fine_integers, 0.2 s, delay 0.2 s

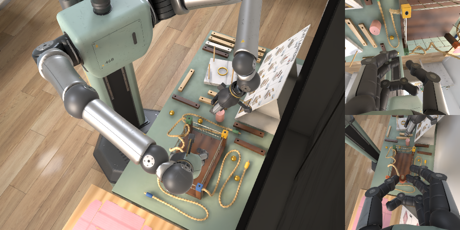R 643 -39 395, -45 45 -77, 73 68 -2, 11, tips 0 -15 145, 23 24 147, 0 13 148, -23 -21 97. L 464 202 231, -36 -29 -89, 38 -91 14, 15, tips 0 16 145, 23 -20 147, 0 -16 147, -23 22 98. Base. Camera 1058 -305 1442, -46 25 -85, 55 83 -6
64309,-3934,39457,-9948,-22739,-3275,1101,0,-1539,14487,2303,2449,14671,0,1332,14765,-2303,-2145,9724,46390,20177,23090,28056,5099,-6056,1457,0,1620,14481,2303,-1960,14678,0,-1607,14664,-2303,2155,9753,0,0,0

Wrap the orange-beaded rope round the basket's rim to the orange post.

59838,-1435,35654,-6607,-27160,-3428,0,0,-924,14246,2303,2458,14671,0,529,14487,-2303,-2149,9765,46487,20199,22995,28069,5100,-6049,1438,0,1580,14466,2303,-1920,14703,0,-1638,14704,-2303,2164,9834,3,-7,-2
